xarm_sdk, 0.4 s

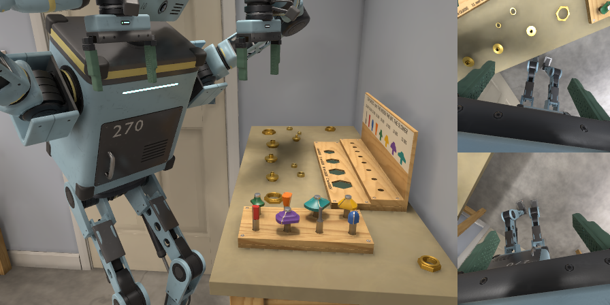R 327 -162 301, 0 0 -100, 0 -100 0, 110. L 400 161 285, 0 0 -100, 0 -100 0, 110. Base. Camera 971 -527 396, -67 67 -33, 72 70 -4
right.set_servo_cartesian([327.1, -161.6, 301.2, 180.0, 0.0, 0.0])
right.set_gripper_position(850)
left.set_servo_cartesian([400.2, 161.2, 285.3, 179.8, 0.0, 0.0])
left.set_gripper_position(850)
base.move(0.0, 0.0, 0.0)

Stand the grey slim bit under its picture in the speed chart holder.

right.set_servo_cartesian([327.8, -162.0, 300.9, 180.0, 0.0, 0.0])
left.set_servo_cartesian([401.0, 161.0, 285.1, 179.9, 0.1, 0.0])
base.move(39.7, -50.0, 3.8)
